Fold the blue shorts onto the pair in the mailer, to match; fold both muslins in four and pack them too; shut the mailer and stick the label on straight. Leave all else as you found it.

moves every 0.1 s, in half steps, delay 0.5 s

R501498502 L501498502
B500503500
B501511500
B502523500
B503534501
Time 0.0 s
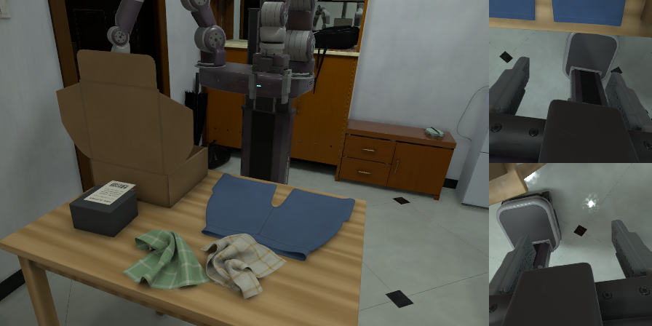C523 R387577562499600500411500546094e421463583 L519556498500600501411500546094e538448541

B505545501
B506553501
L504500499 B506559501
B506564501
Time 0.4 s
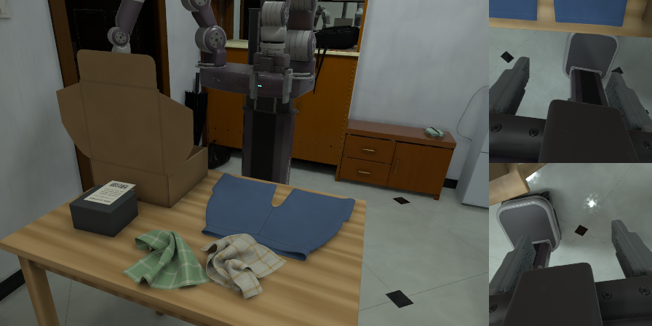C523 R390578561500600499411500547094e425463581 L522556496501600500411501546094e542448538

B506567501
B506567501
B506564501
B506560501
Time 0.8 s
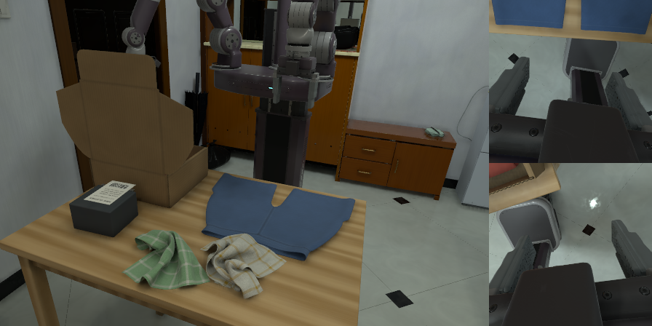C523 R409577547499600500411500546094e444463568 L542556483500600501411500545094e560448526

B505554501
B504547500
B503537500
B503527500
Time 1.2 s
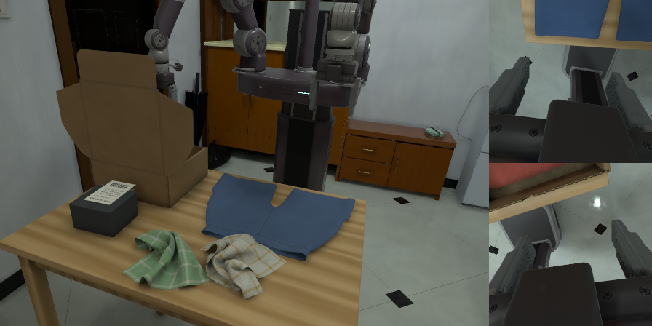C523 R434577531499600500411499546094e468463553 L567556467500600501411500545094e584448511

B502515501
hold
hold
hold
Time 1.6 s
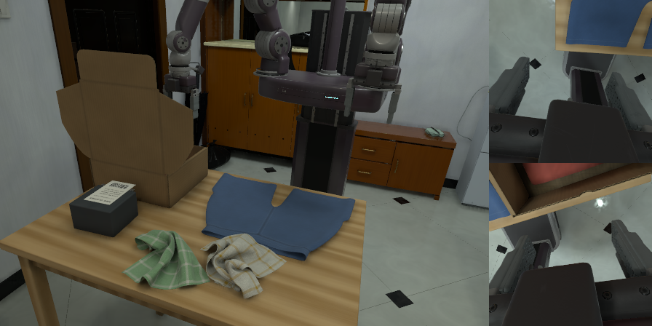C523 R451577520499600500411499546094e485463542 L585556456500600501411500545094e602448500

hold
hold
hold
hold
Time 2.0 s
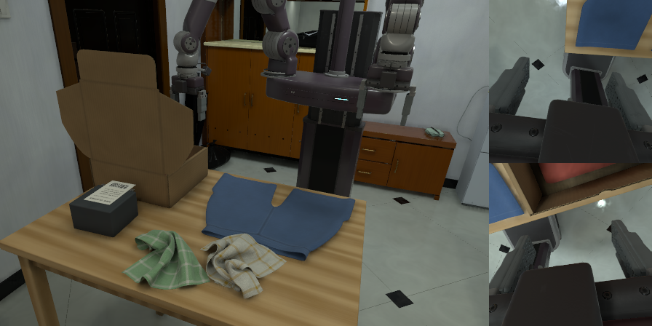C523 R454577518499600500411499546094e488463539 L588556454500600501411500545094e605448498

hold
hold
R501508502e500510500 L501508502e500510500
R503524500e500526500 L503524500e500526500
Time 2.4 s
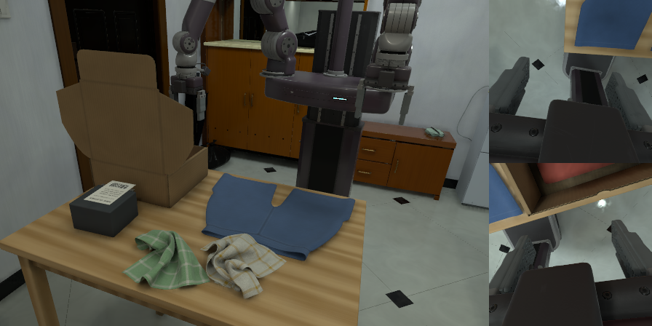C523 R454577518499600500411500546094e488463539 L587556454500600501411500545094e605448498

R503536500e500540500 L503538500e500540500
R501540502e501542502 L501540502e501542502
R501534502e501536502 L501534502e501536502
R501520502e500522500 L503520503e501524502
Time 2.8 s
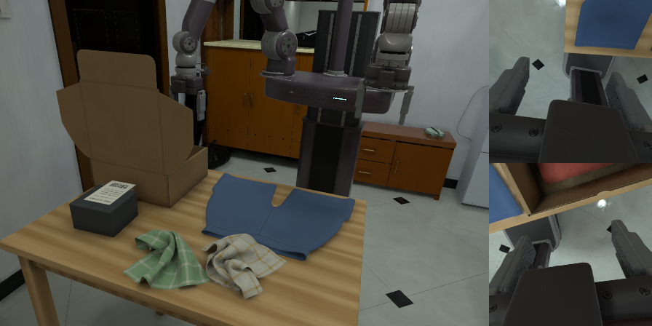C523 R454578518499600500411500546094e488464539 L587557455500600501411500545094e605449498

hold
hold
hold
hold
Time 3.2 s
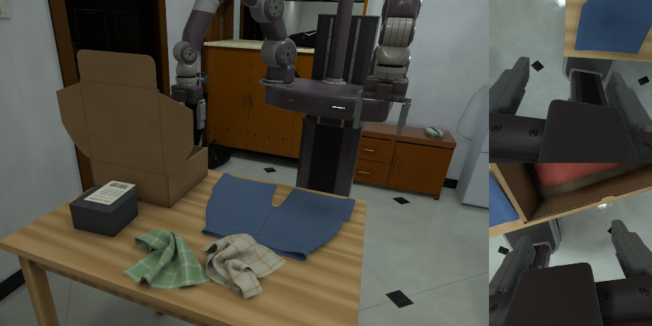C523 R454587518499600500411500546094e488472539 L587565454500600501411500545094e605457498

R538498489500500500497 L501504486498500501497
R574498476500500500494 L502508469494500502494
R590496470 L503510461494500502500
R590496470500500500497 L504510462494502502497
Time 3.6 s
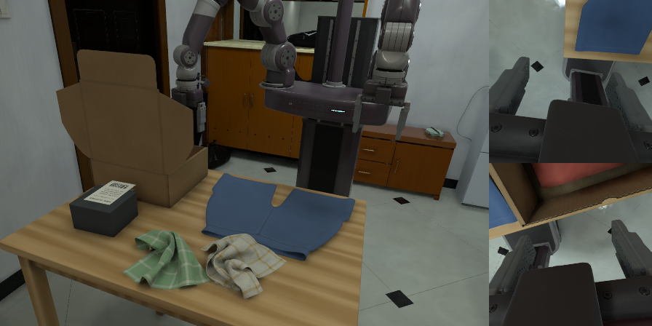C523 R454587518499600500411500546094e488473539 L587566455500600501411500545094e605458498

R589498471 L501508462494502502500
R588498474499500498497 L500508463493500504497
R589498471 L500508463493500504500
R590498470500500497497 L501510462494500502497
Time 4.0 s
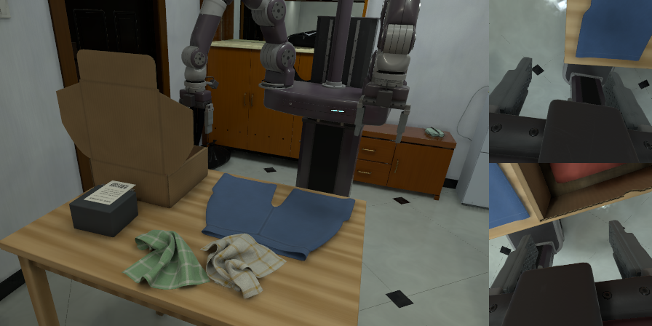C523 R466587514499600500411499546088e494471537 L587568449499600498411500545088e604459494

R590498470 L501508462494500502500
R589498471500500497497 L503508463494502502497
R586498471499500498500 L501508465493502504500
R587498473499500498497 L500508463493500504497
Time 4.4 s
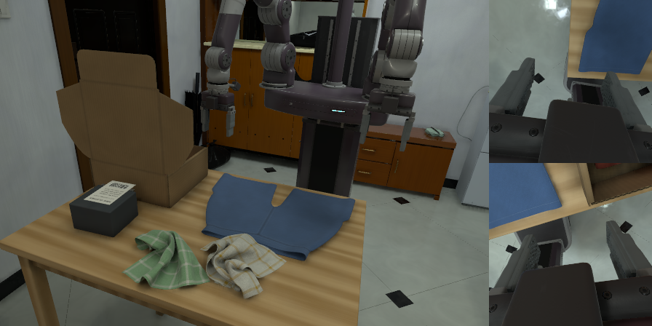C523 R484587507499600500411499546082e505468533 L587570441497600494411500545082e604462489

R589498471 L500508463494500502500
R589500471500500497497 L501508462494500502497
R587500470 L501508462493500504500
R586500471500500497497 L500508466493500504497
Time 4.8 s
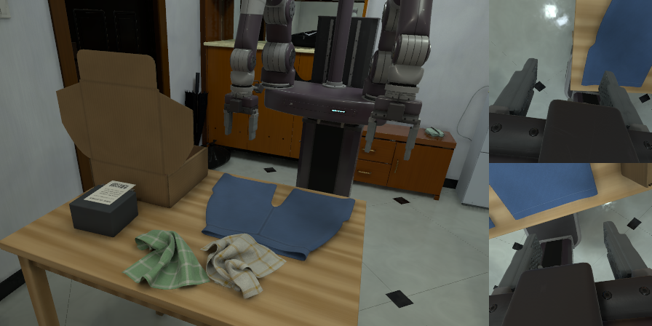C523 R503587500499600500411499546076e515467529 L587572432495599490411500546076e604465484

R585508470 L498506473494500502500
R583520471497500497497 L496506480496500501497
R583526471 L494506484496500501500
R582526469499500498497 L494506484496500501497
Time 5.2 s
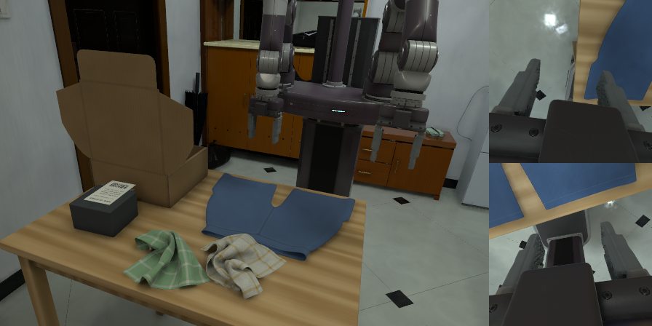C523 R522587494499600501411499546070e526468525 L587574423493599487411500546070e604468479

R582526469 L493504482495500504500
R582526469499500498497 L494504484495500504497
R583526471 L494506484
R583526471500500497497 L494506484496500501497
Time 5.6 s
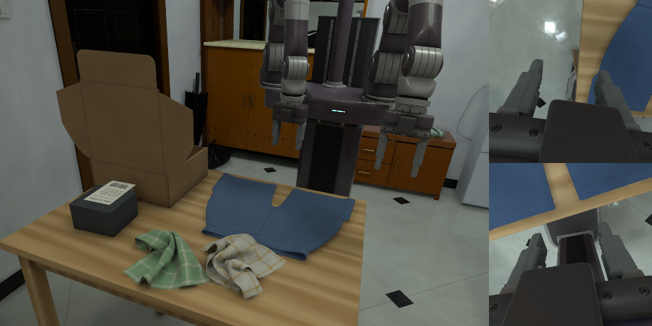C523 R540591487499600500411499547064e536472519 L587576418491598483411500546064e603470475

R582528469 L493506485496500501500
R580526468497500497497 L493506485496500501497
R582526469 L494504484496500501500
R577524473 L493504485497500503500
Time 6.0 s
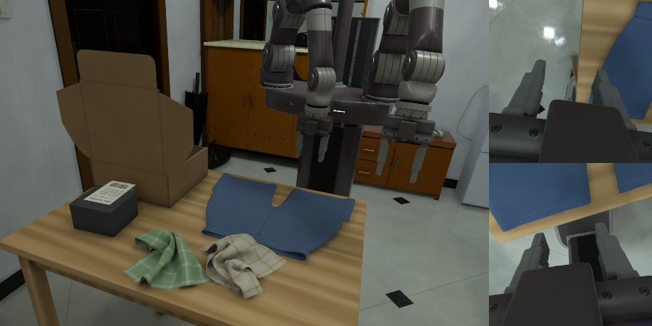C523 R557597480499600500412499547058e547479513 L586578414490598481411500546058e603473473

R549516484 L495502491497500503500
hold
R501498502
hold
